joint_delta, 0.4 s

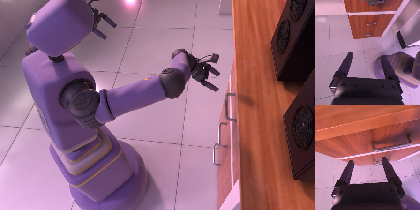R joints 112 29 -121 80 49 -81 -62, 551 -240 698, 48 -62 -61, -80 -60 -2, 68. L joints 30 61 17 127 109 -83 158, 353 173 833, 34 -73 -59, -91 -42 1, 68. Torso joints 115. Camera 46 -589 1405, 31 49 -82, 76 -64 -10

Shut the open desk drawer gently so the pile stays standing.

done
